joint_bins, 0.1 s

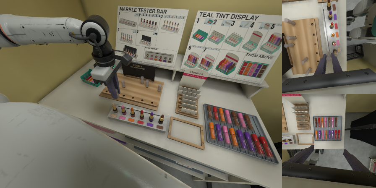R joints 124 58 -99 100 -68 107 -136, 420 -310 1131, 0 0 -100, 0 -100 0, 128. L joints 120 69 -112 128 -79 88 -19, 347 281 989, 1 0 -100, -97 -23 -1, 21. Torso joints 370. Base. Head 28 49. Camera 138 36 1335, 57 31 -76, 47 -88 0

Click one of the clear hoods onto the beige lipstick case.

128 128 128 128 128 128 128 255 133 132 124 135 129 128 130 21 128 128 128 128 128 128
